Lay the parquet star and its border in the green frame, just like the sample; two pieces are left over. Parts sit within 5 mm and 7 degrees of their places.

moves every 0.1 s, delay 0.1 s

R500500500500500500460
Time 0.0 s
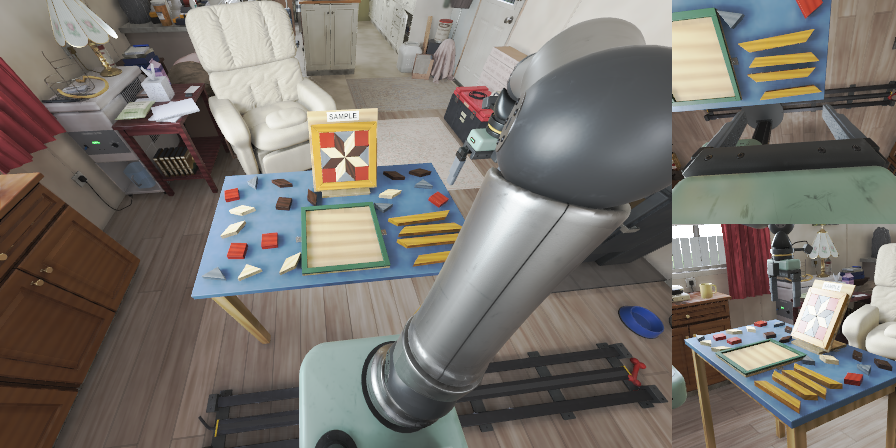C551 R589596367500600500599500512110e546518289

R498502503500502500460
R496506508500504500460
R491513518500508500484
R486520527500513500500
R481527536500517500500
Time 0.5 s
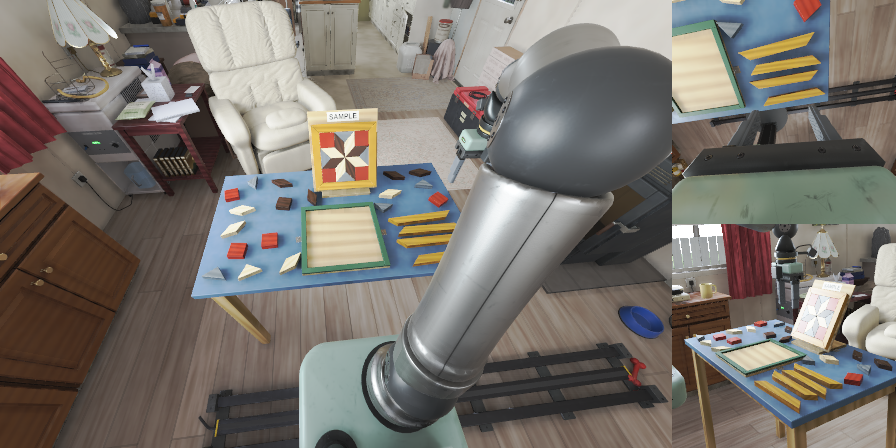C551 R586600373500600500600500502070e546519293

R479531541500520500500
R477534543501521500500
R477534543501521500500
R478534542501521500500
R478536542500521500500
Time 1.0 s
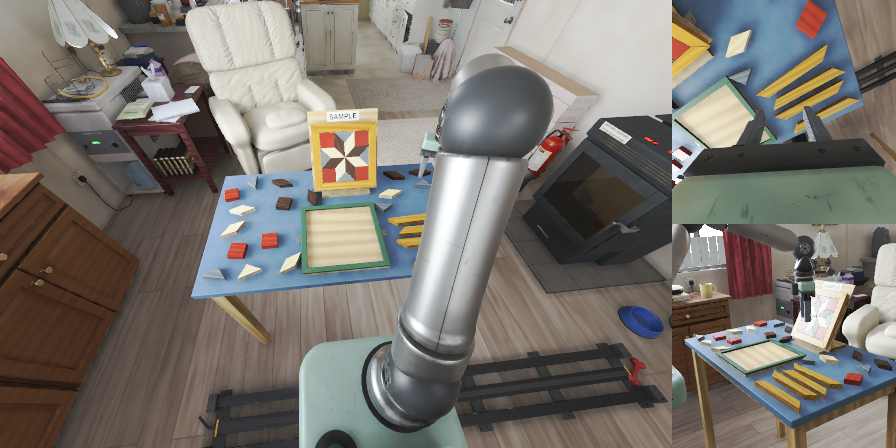C551 R574617395500600500593500464054e544528313

R478537541500520500500
R479538541501520500500
R481540539501519500500
R481542537501518500500
R484542532501516500500
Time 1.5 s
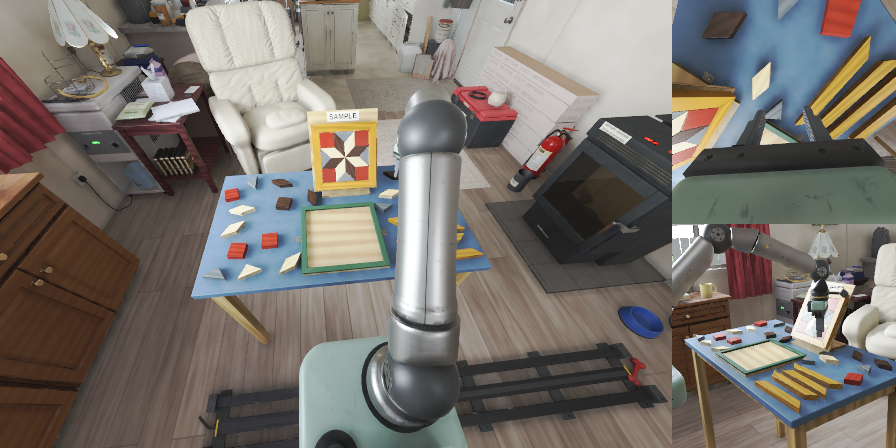C551 R562639417500600499573499432054e538545334

R487540525501513500500
R492533516501508500500
R496523508
R499512503501501500500
hold
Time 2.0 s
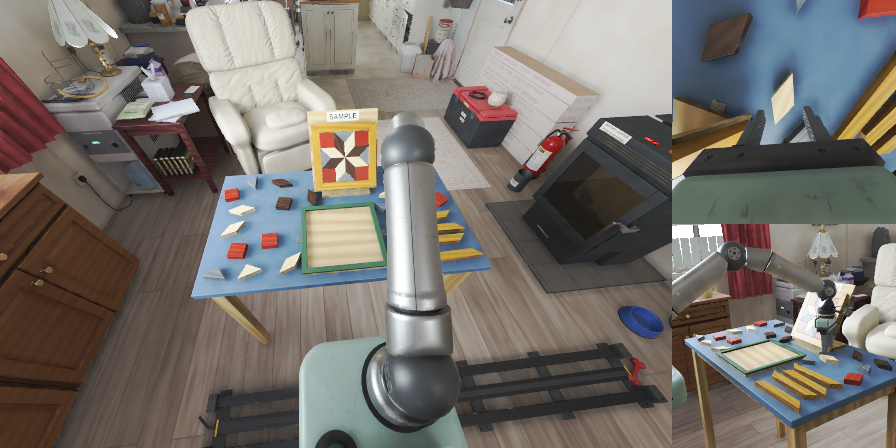C551 R556656427500600500561500421054e535561346

hold
hold
R500500500
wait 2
R500505500
R500511500499500500500
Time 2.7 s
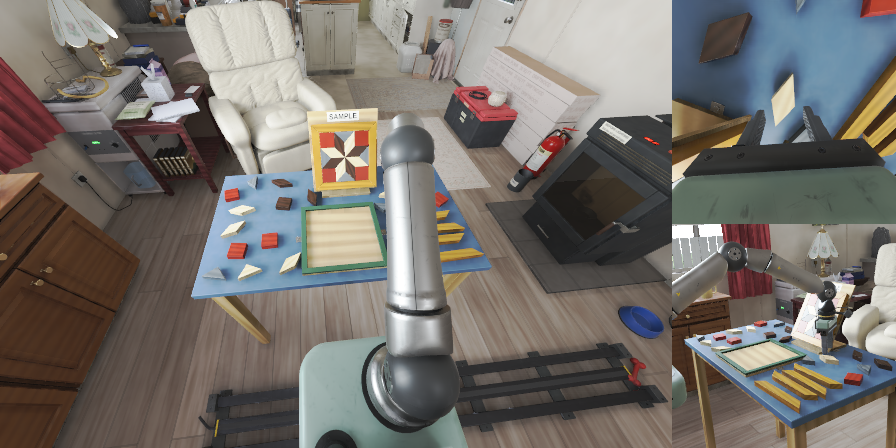C551 R556657427500600501561500421054e535561346

R500515501
R499516501
R499514500
R500510500
R501506500
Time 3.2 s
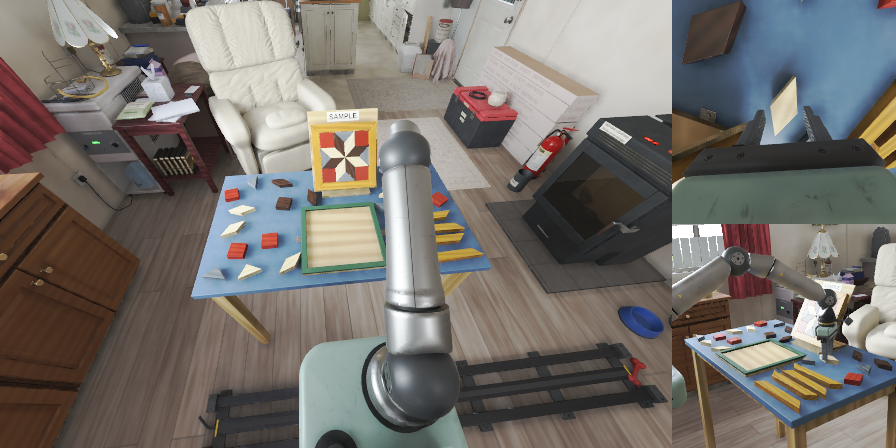C551 R556665427500600500561500421054e535565349

hold
hold
R500500500500500500478
hold
hold
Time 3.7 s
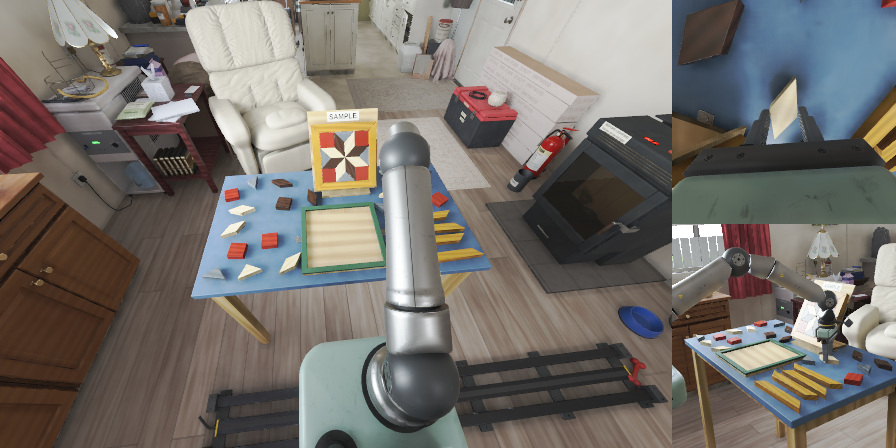C551 R556666427500600500561500421037e536566349

hold
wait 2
R500494500
R499486499
R494478492500502500500
R487474482500505500500
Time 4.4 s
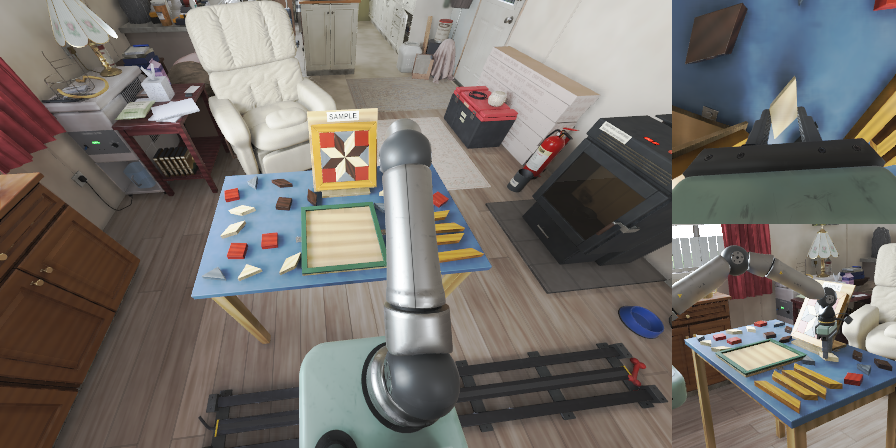C551 R556662426500600500560500420038e535565348

R478477469500508500500
R471485459500511500500
R467493454500513500500
R467497453499514500500
R467499453499513500500
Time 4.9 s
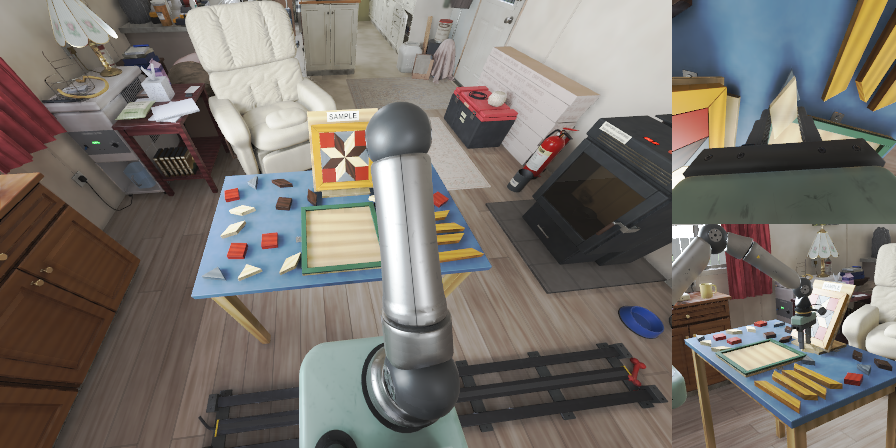C551 R542653406500600501544500410038e526546334

R467500454500513501500
R467501453500513500500
R467501454499513500500
R470503459499511500500
R476504466499510500500
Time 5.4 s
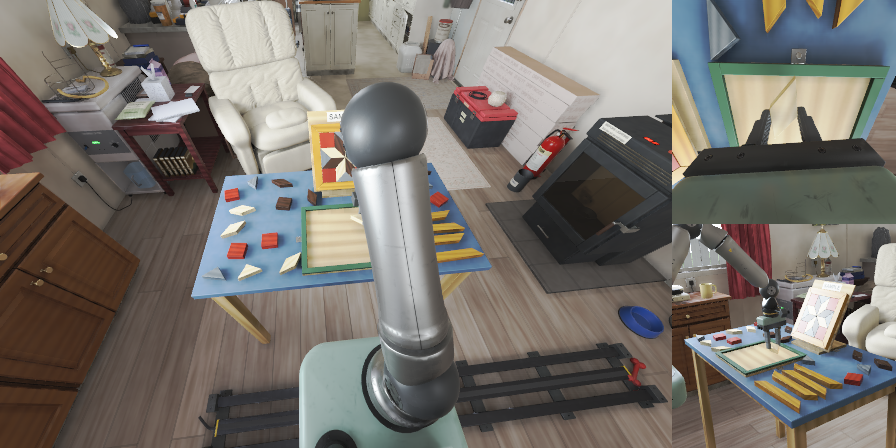C551 R524653381500600500520500402038e516533317

R483506477500507500500
R491507487500503500500
R497505495e495501500
Re496501500
hold
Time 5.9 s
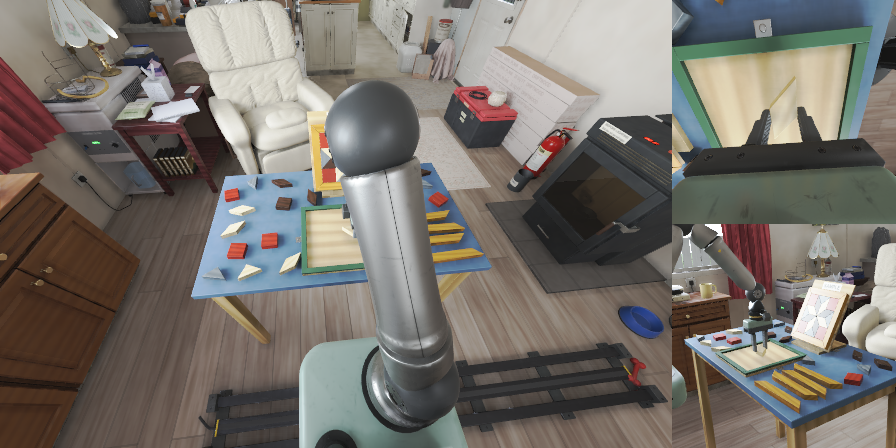C551 R518656371500600500512500401038e512531310

hold
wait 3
R499502500500501499500
R499505500500501497500
R499508500
R500509500
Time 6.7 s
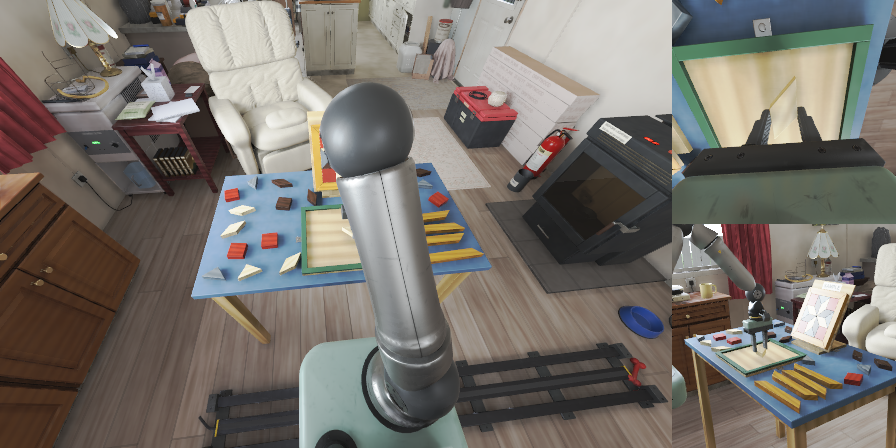C551 R518657371502600500511500401038e510532311

R501509500
R500509500
R499508500
R500507500
R500504500
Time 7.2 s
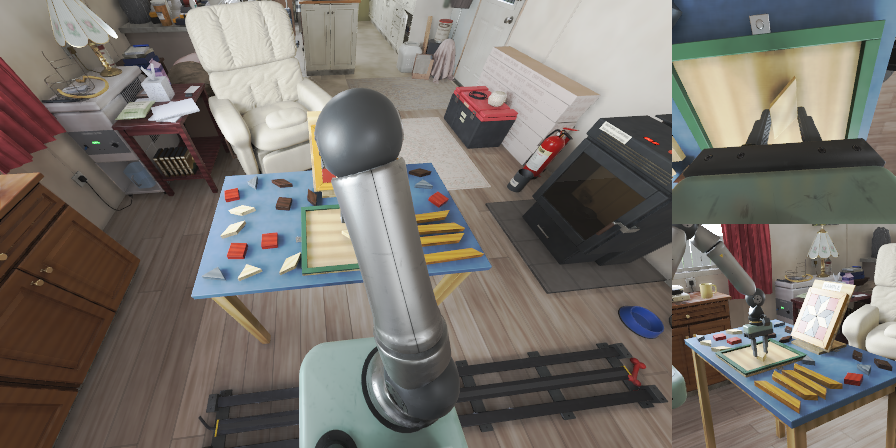C551 R518662371503600500511500401038e509534314

R500502500500500500510
R500500500500500500507
hold
hold
hold
hold
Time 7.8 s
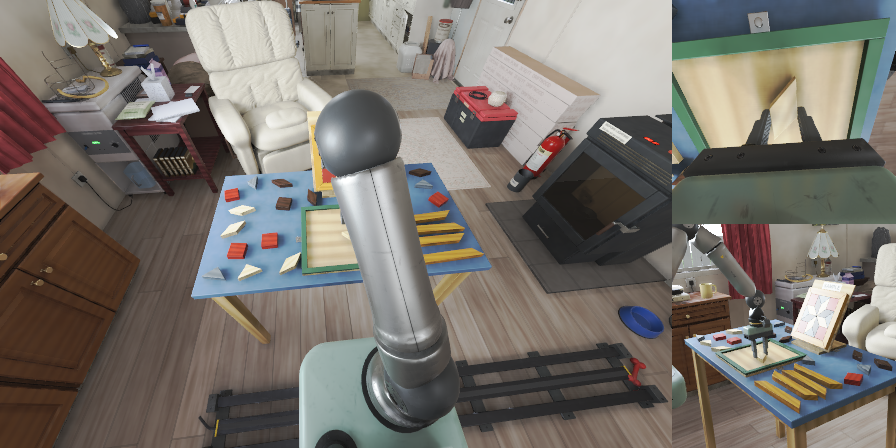C551 R518663371503600500511500401038e509534314

hold
hold
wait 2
R500494500
R498487499
R488481494500497500500
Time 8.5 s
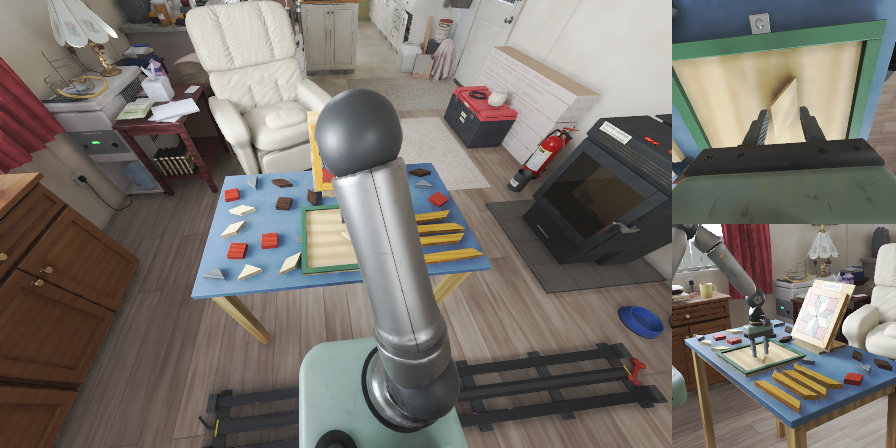C551 R518661371503600500511500401045e509534314

R475479488500494500510
R462483482500492501500
R453490477500490501500
R449495475500488501500
R448498475500488501500
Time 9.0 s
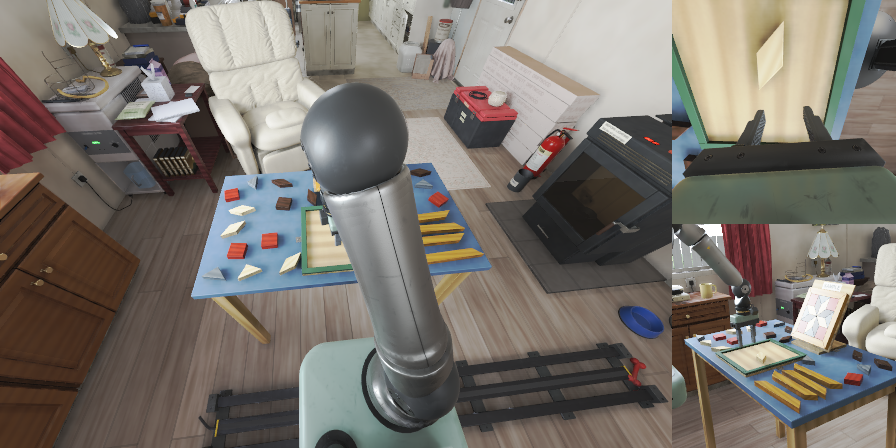C551 R499653362502600501526500403055e507528302

R448501475500489501500
R449503475499489500500
R454504478499490501500
R460506481500491501500
R473507487500494501500
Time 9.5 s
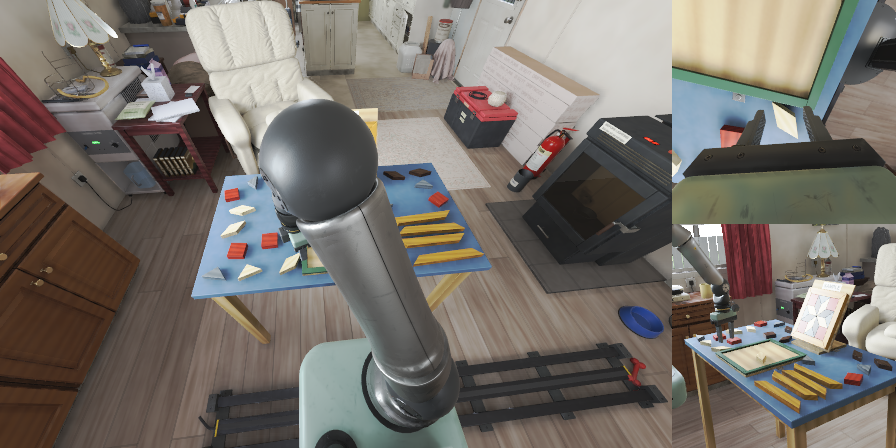C551 R473654349500600500545500411055e500528294

R485507492500497501500
R494504497
R498501499500499500500
hold
hold
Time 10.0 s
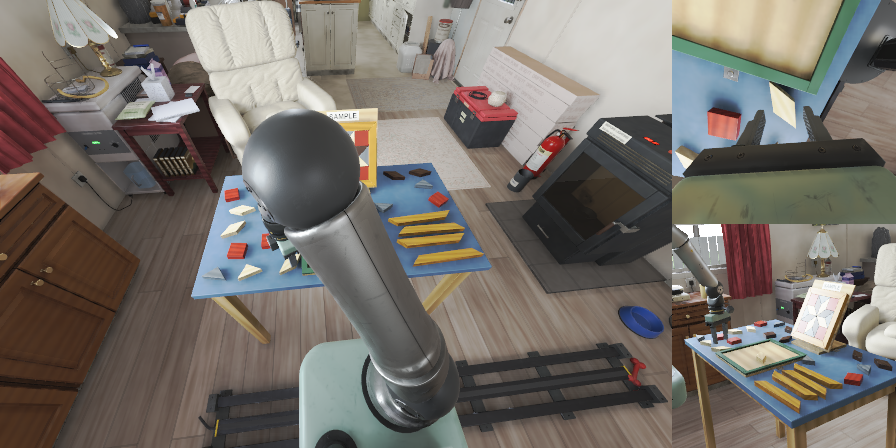C551 R466657346500600501549500413055e496530293

hold
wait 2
R500506501
R501511501
R501515501
R500516500499500500500
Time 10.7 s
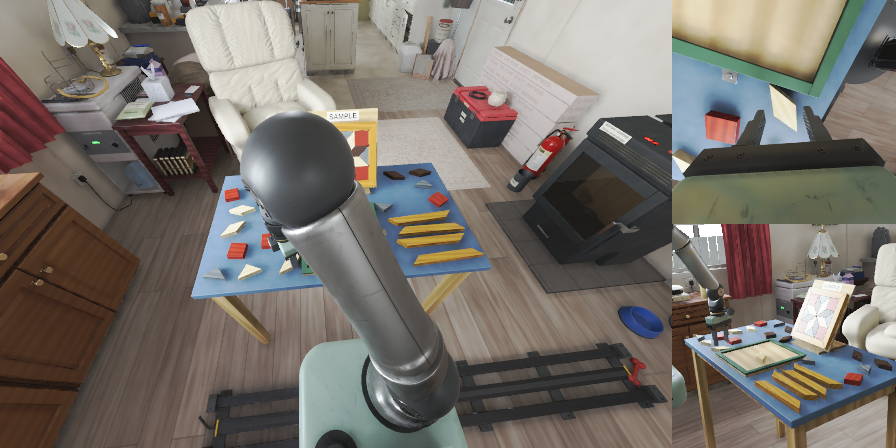C551 R467660346500600500549501413055e495531295

R500515500
R500511500
R500506499
R500503500
hold
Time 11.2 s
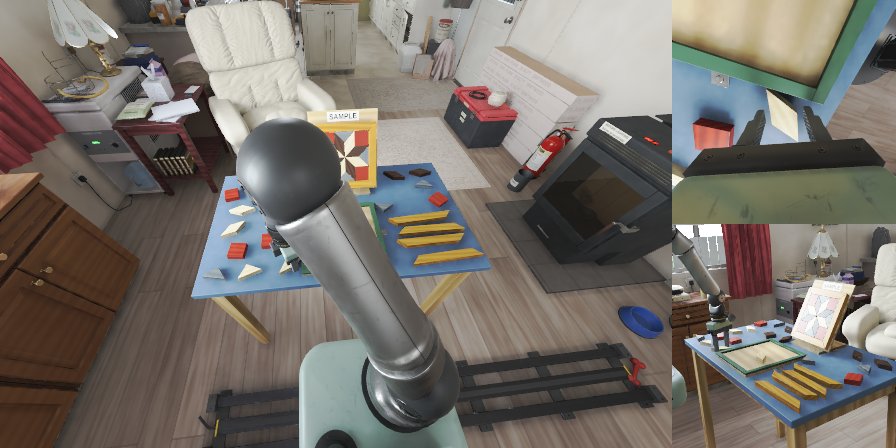C551 R467666346500600500549500413055e492534298

hold
R500500500500500500478
hold
hold
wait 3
R500493500
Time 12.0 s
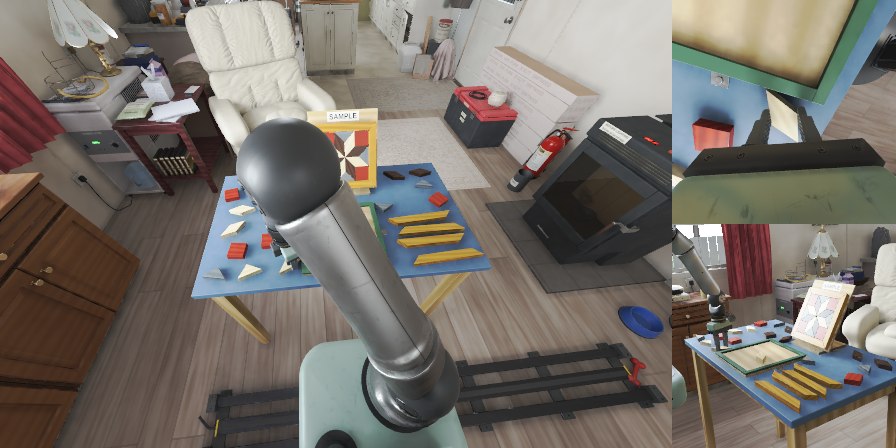C551 R467666346500600500549500413038e492534299

R500487500
R500484500
R500484500
R503484501
R508485504500498500500
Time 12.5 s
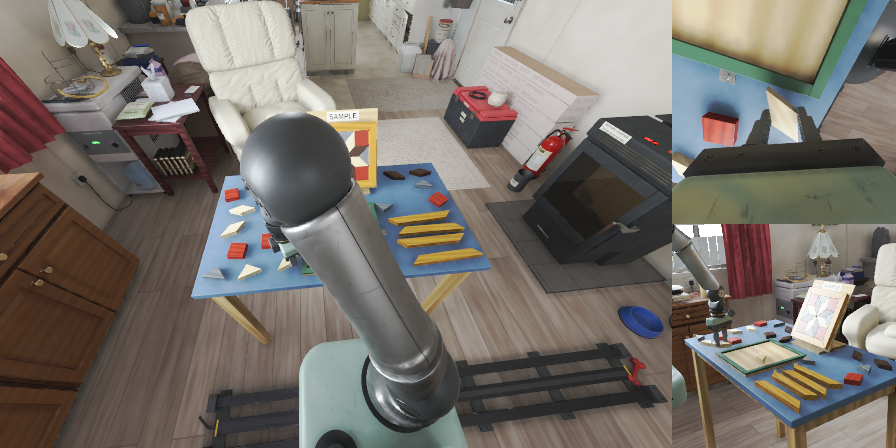C551 R467659346500600500549500413038e495531295

R523488511500493500500
R540491518500488500500
R551495522500485500500
R555499524500484499500
R553502524500484499500
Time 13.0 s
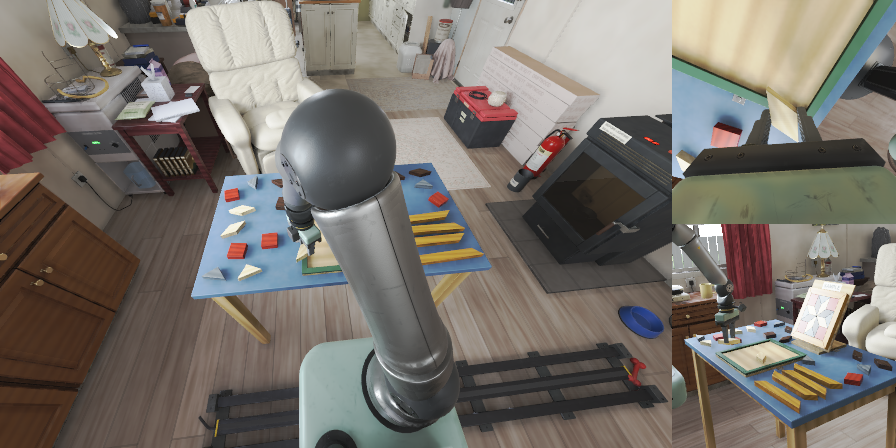C551 R483654353499600500563500422038e505527298

R547504521500486500500
R533506514501490500500
R518507508501495500500
R507504503500498499500
hold
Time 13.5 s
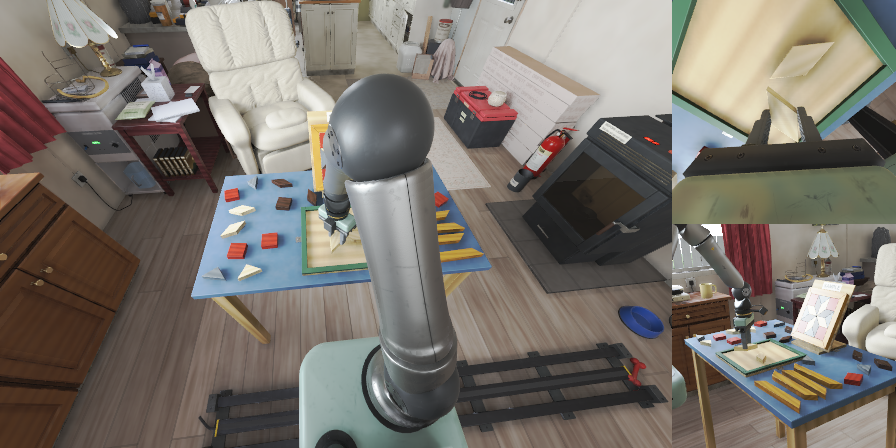C551 R504656363500600500578501438038e514528306

hold
hold
R500500500
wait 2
R499503500501500500500
R499506501502499499500
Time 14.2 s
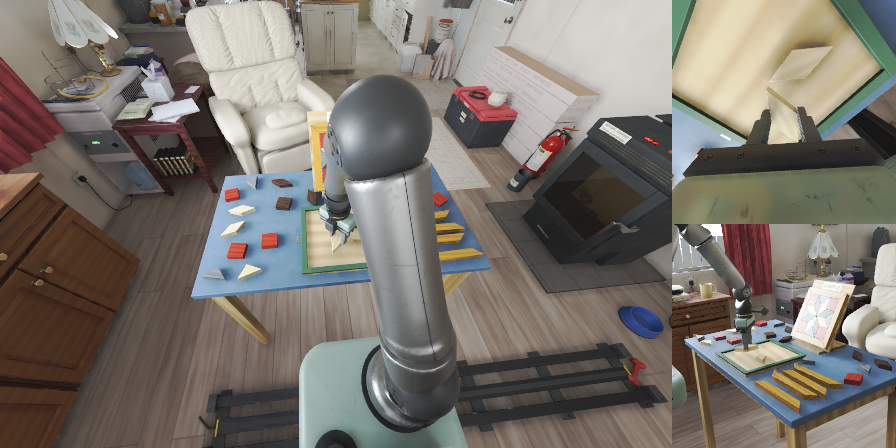C551 R504656363500600500578500438038e513528306

R499508501
R500508501
R501509500
R501509500
R501508500
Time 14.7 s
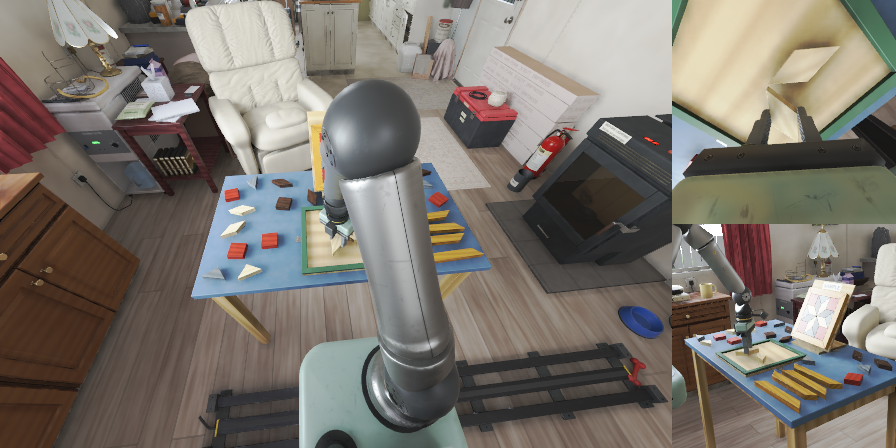C551 R504661363501600502579500439038e512530308

R502507500
hold
R500502501500500500510
R500501501500500500507
R500500500
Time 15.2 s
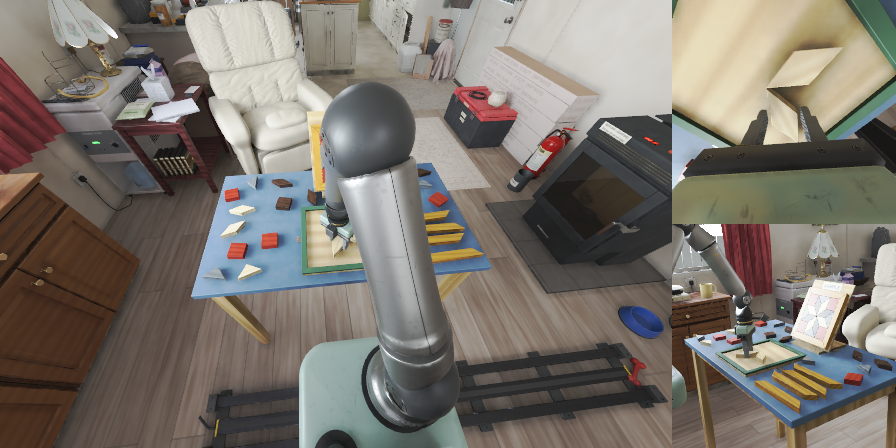C551 R505664364501600502579500439048e511531310

hold
hold
hold
R500493500
R499485502
R493479514500495500500
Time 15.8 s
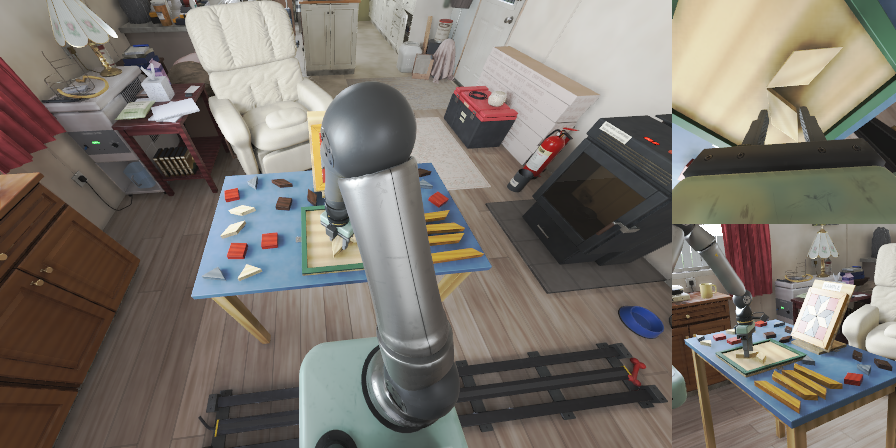C551 R505662363501600502579500439045e512531309

R486479529500490500510
R480484543500486500500
R476490551500483500500
R474496555499482500500
R475499555499482500500
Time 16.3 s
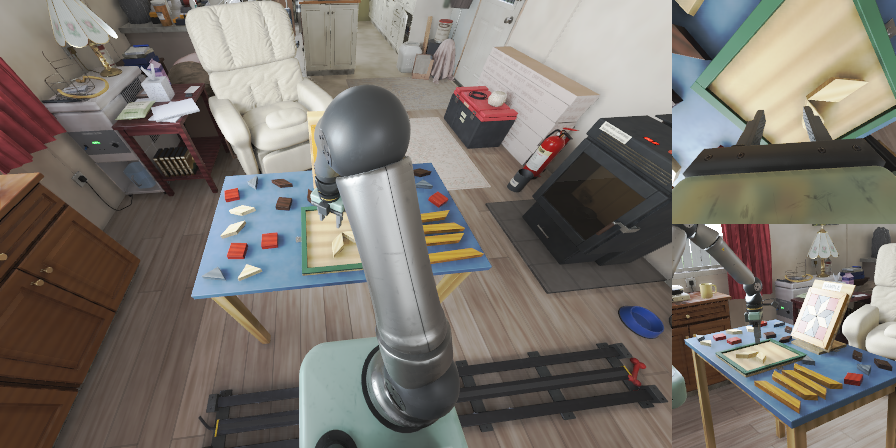C551 R496653381501600502590500456055e510534314

R474501555500481501500
R474502554500481501500
R477504550500483500500
R480507544500486500500
R485508531501490501500
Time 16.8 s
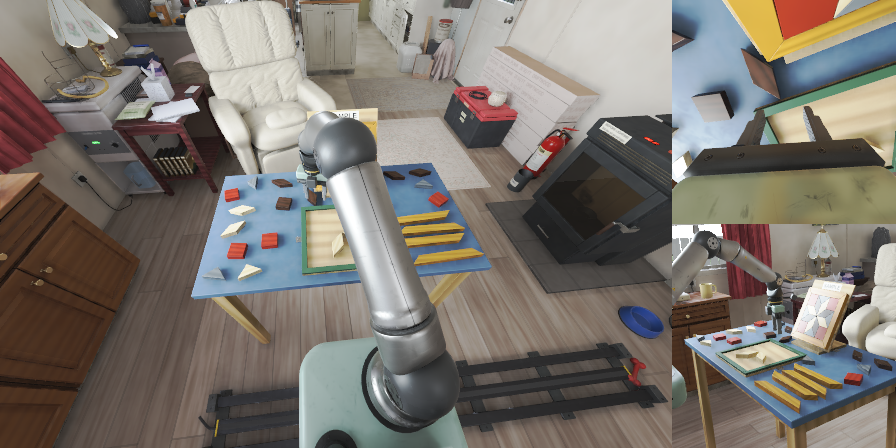C551 R482654410501600500599499489055e506553334

R492508518501494501500
R497503508
hold
R499500500
hold
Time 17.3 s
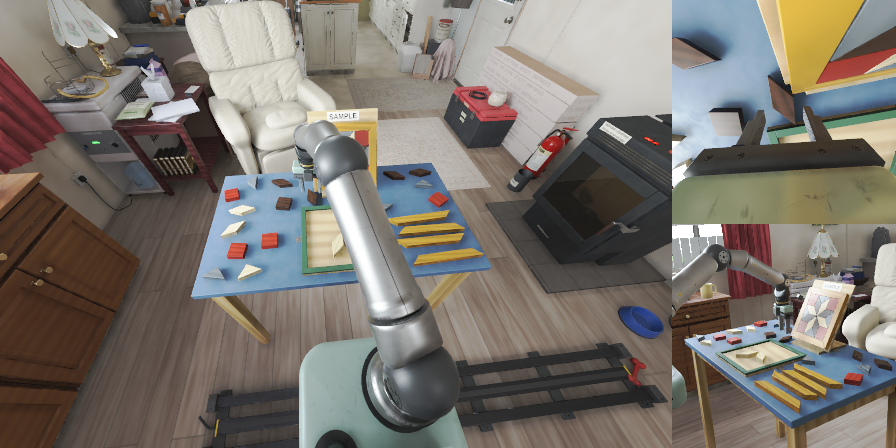C551 R477656420500600500600500500055e504563340

hold
hold
hold
R500506500
R500511500500499500500
R499516500
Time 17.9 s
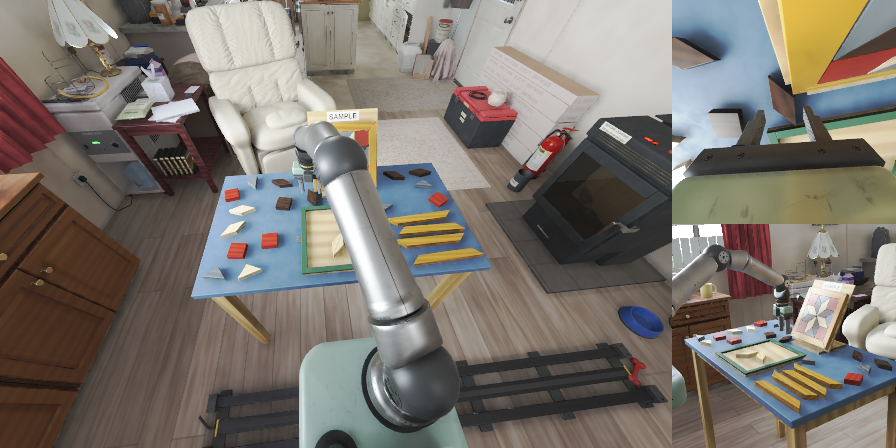C551 R477658420500600500600500500055e504564340

R499516500
R500514500
R500511500
R500507500
hold
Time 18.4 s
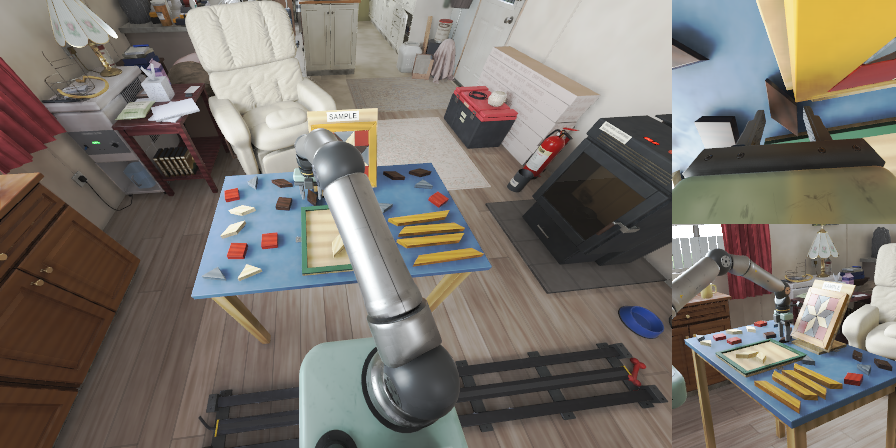C551 R477666420500600500600500500055e503567342

hold
R500500500500500499478
hold
hold
hold
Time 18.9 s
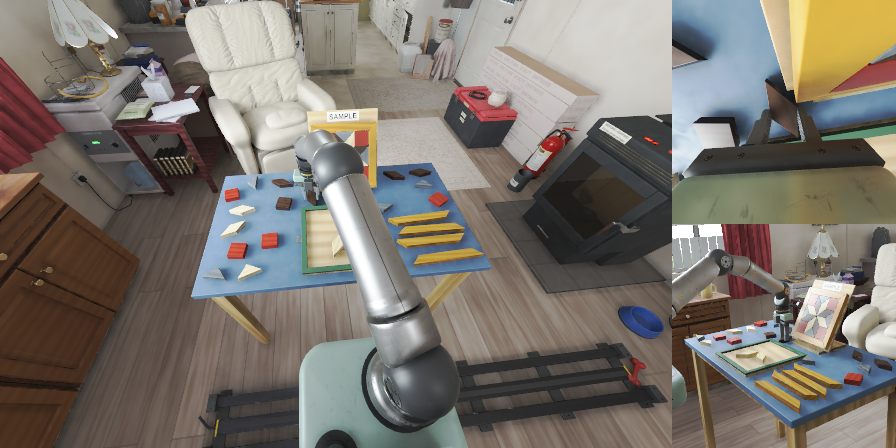C551 R477666420501600500600499500038e503568342

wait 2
R495498500
R490497499
R484495498
R481492498
R487489499
R498486497
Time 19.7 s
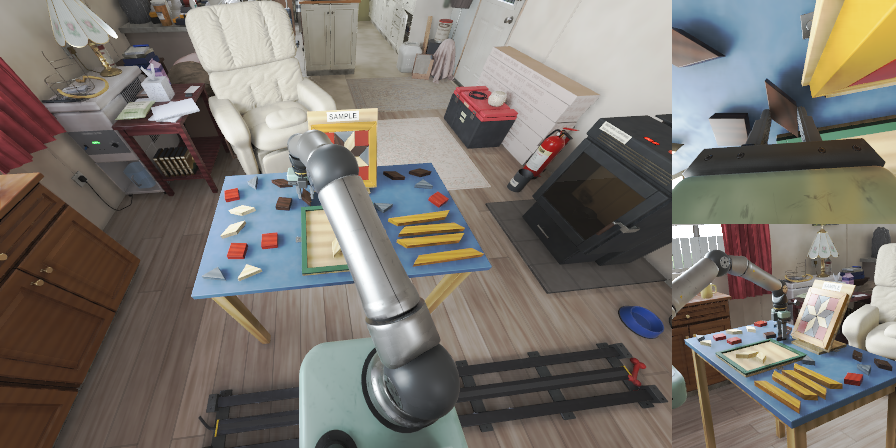C551 R471663419501600500600499500038e500569341

R511481488500499501500
R521479477500497501500e509463481
R530483467500497500500e513458475
R536490460499496500500e518458474
R540496457499496500500e521462475
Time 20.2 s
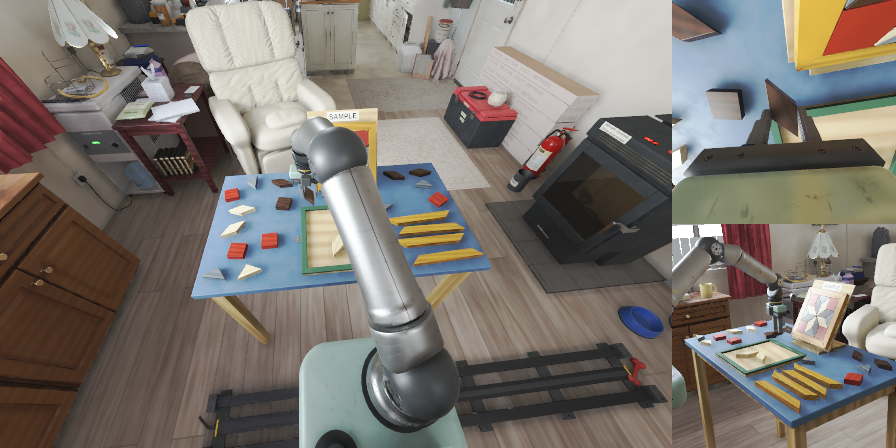C551 R478654410500600501600500504038e504554333

R539500458500496500500
R534503461500496499500
R530504467499497499500
R521506478
R511507488499499500500
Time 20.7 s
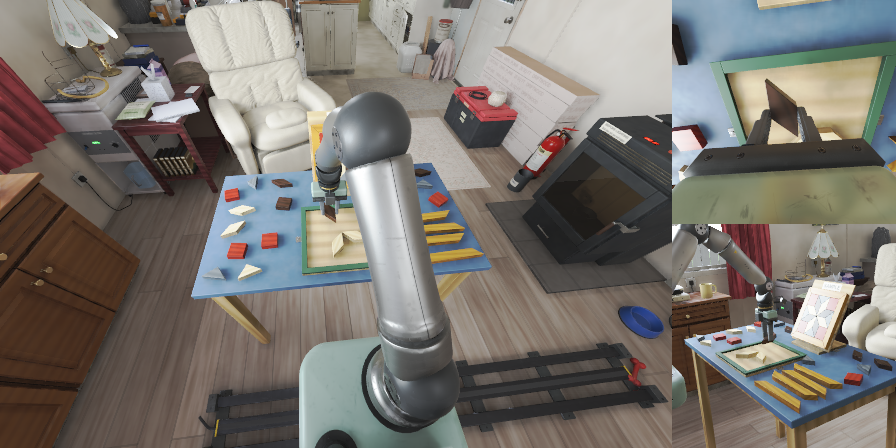C551 R498654388500600501599500511038e515537321

R504505495
hold
hold
hold
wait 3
R500502500502500500500
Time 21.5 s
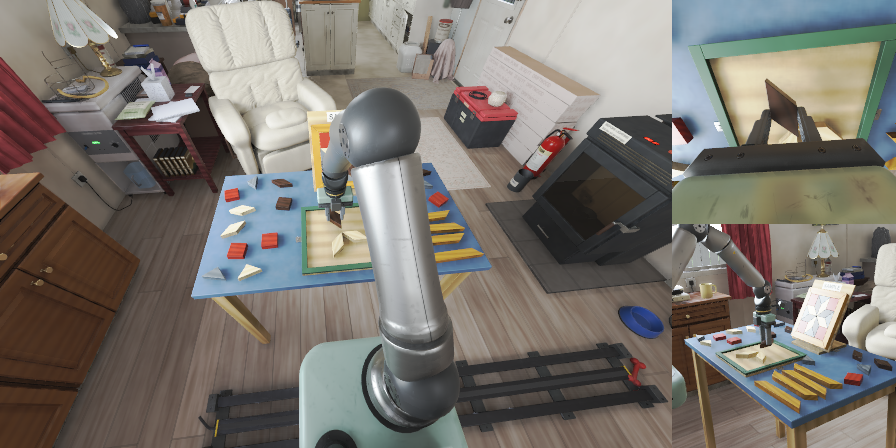C551 R501656385500600500599500512038e516536320

R501505500
R501507500501500500500
R500509500
R499510499
R500509499
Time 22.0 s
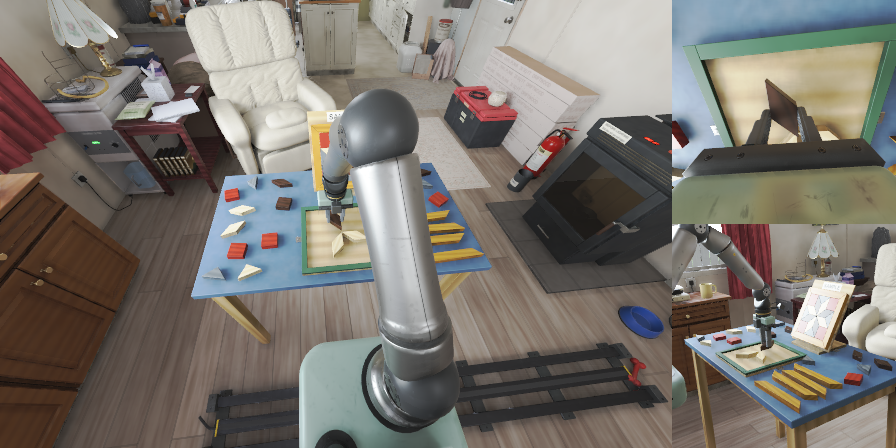C551 R501659385500600502599500512038e516537321

R500508499
R500507499
hold
R500502500501500500510
R500501500501500500507
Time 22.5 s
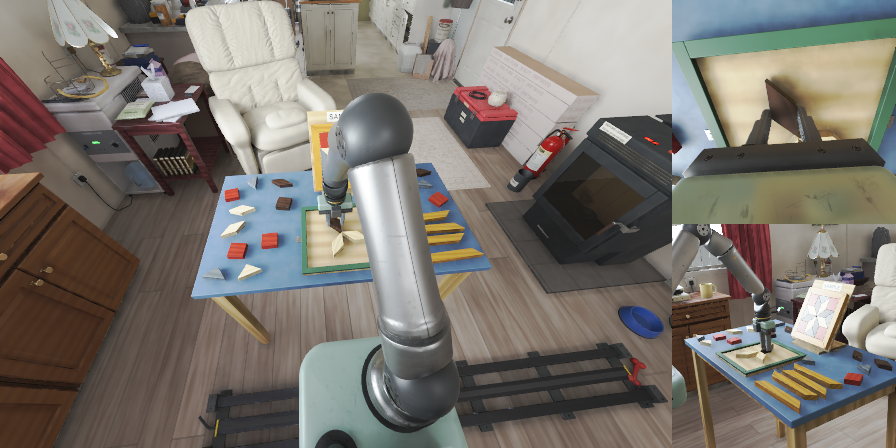C551 R501663385500600502599500512038e515539323

hold
hold
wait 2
R500492500
R497484500
R482478499500502500500
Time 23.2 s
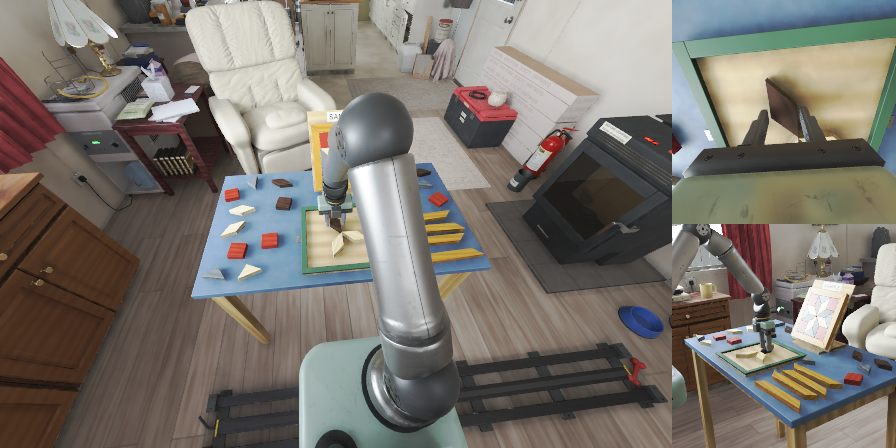C551 R501662385500600502599500512045e515538322

R465478498499505500510
R451484497499508500500
R442491497500509500500
R437497497500510500500
R437499496499510500500
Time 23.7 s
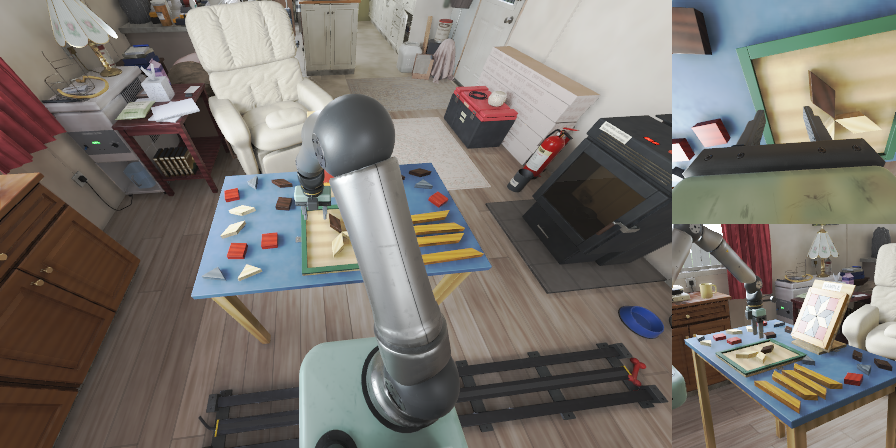C551 R481653383500600502600500501055e506537317

R438500496499509500500
R437500497500509501500
R437500497500510501500
R437501496500510500500
R437501496500509500500
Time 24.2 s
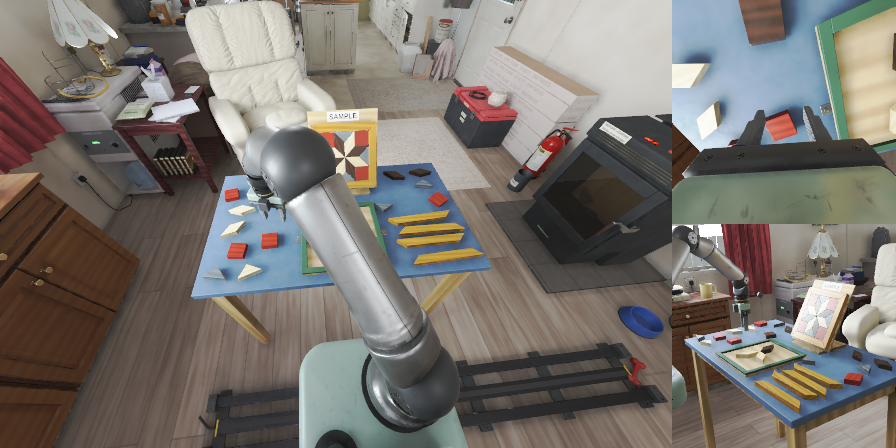C551 R446653381500600501598500482055e488547316

R438502497500509501500
R443504497500509501500
R450506497500508501500
R465508498500505501500
R480508499500503500500
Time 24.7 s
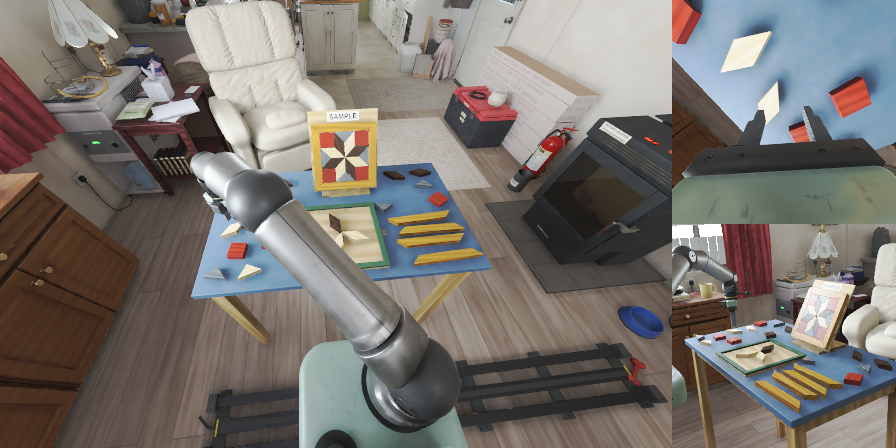C551 R414654378500600500594500466055e472565316

R491504500
hold
R501500501500500501500
hold
hold
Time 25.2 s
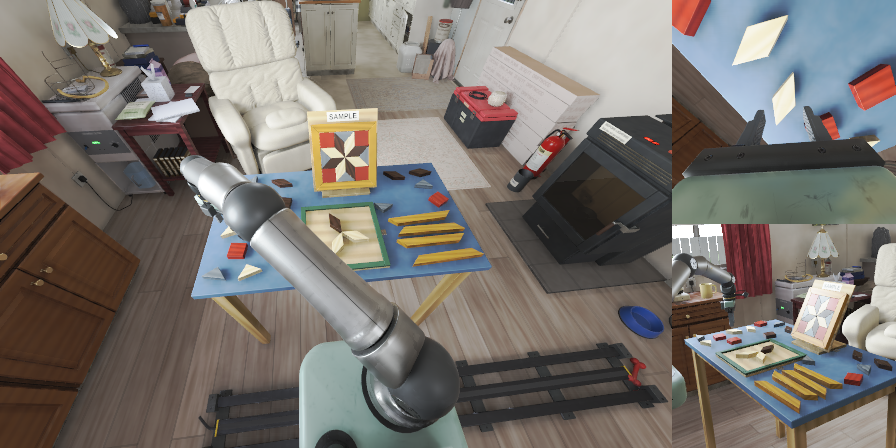C551 R408656378500600500593500463055e469571317

hold
hold
R500506500
R500511500
R500516500
R500517500
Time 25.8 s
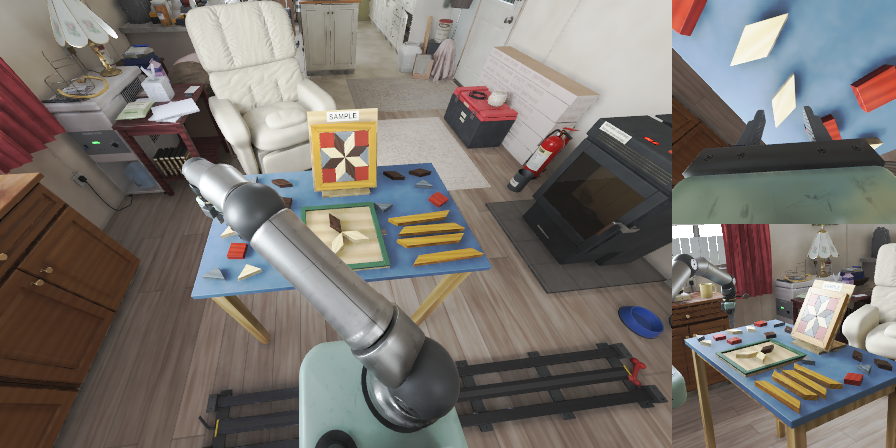C551 R408659378500600500593500463055e469571317

R500515500
R500510500
R500506500
R500503500
hold
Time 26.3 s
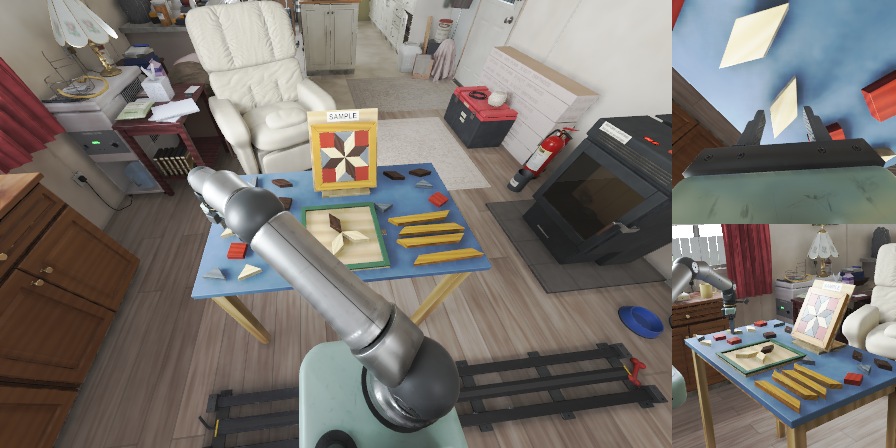C551 R408666378500600500593500463055e468574318

R500500500500500500478
hold
hold
hold
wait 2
R500493500
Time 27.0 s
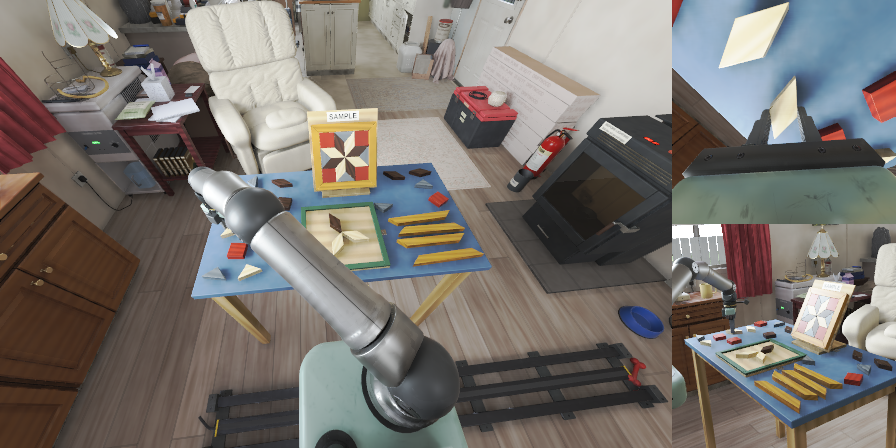C551 R408666378500600500593500463038e468575318

R502485500
R512477500500504500500
R525474500500509500500
R541478500500515500500
R553486499499519500500
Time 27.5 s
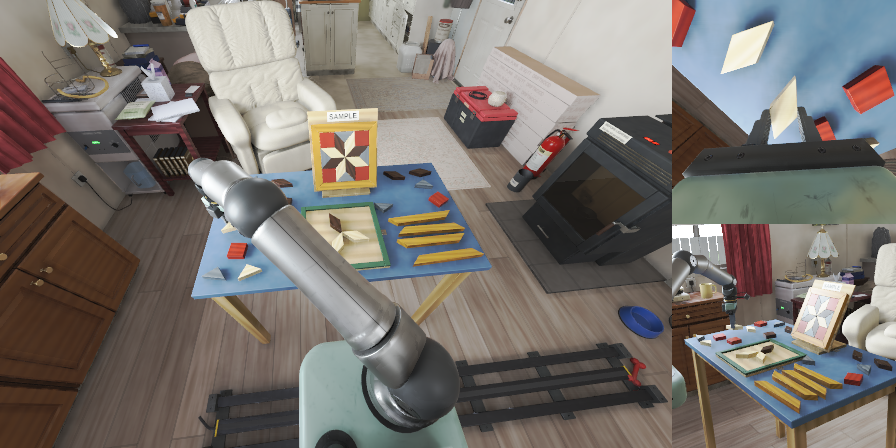C551 R414657378500600500590500457038e471566316

R559493499499521500500
R559497498500522499500
R559499499500522499500
R559500499500522500500
R560500499500522500500e518481494
